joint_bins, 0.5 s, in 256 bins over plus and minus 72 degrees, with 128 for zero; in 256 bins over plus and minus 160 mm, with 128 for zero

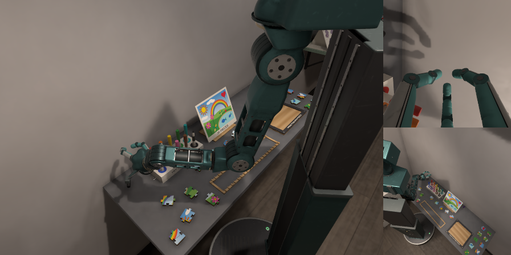R joints -4 5 93 -22 -64 55, 582 -104 176, 75 -64 -19, 0 -29 96, 26, tips 0 -21 152, 18 10 152, -19 11 152. Torso joints 786. Base. Camera 204 564 873, 12 -76 -64, -99 -11 -7

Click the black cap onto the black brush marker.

119 148 88 125 147 202 45 128 128 128 128 128 128 128 128 128 128 128 128 128
